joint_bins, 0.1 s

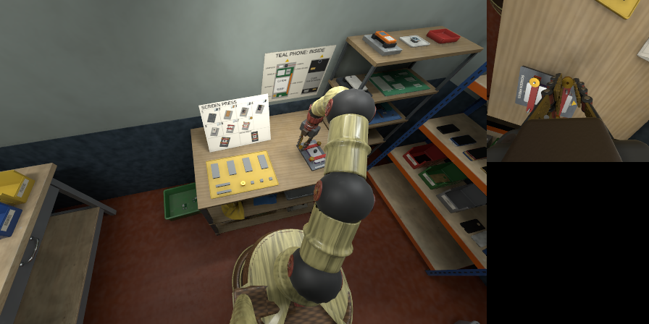R joints 21 40 25 69 1 45 -146, 673 -245 97, -1 1 -100, 83 56 0, 24. Torso joints 288. Base. Camera 49 180 966, 53 -6 -85, -11 -99 0

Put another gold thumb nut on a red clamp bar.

130 132 126 123 128 129 106 32 128 128 128 128
